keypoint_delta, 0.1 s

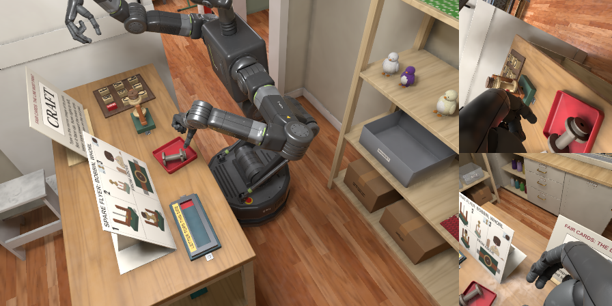R -529 569 1081, 53 81 -24, -67 22 -71, 28, tips 15 25 124, 24 68 125, 7 68 125, -10 40 66, -21 39 60. L -237 865 846, -41 91 -10, 25 0 -97, 40, tips 15 -9 124, 15 -84 126, 6 -43 75, -10 -41 66, -22 -39 59. Base. Camera 1852, -6 75 66, 100 8 0

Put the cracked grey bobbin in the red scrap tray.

R499500501498501496504499502t500500500i500500500m500500500r500500500l500500500 L504496495502501503504502495t500499500i500500500m500500501r500500499l500500500 B500500500
